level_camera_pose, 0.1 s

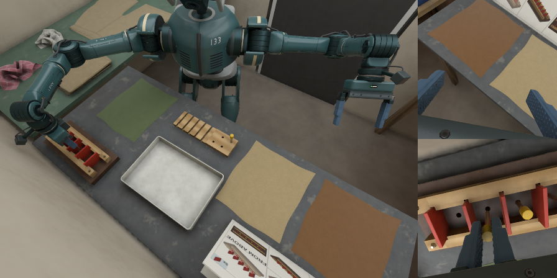R -557 673 371, 0 100 1, -82 -1 58, 13. L 427 527 346, -8 74 -67, -99 0 12, 110. Base. Camera 1576, -3 87 49, 100 4 0
R361668343500600501418499558013 L607632336492574433401500512110 B500500500

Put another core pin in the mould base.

R361670343500600501418499558000
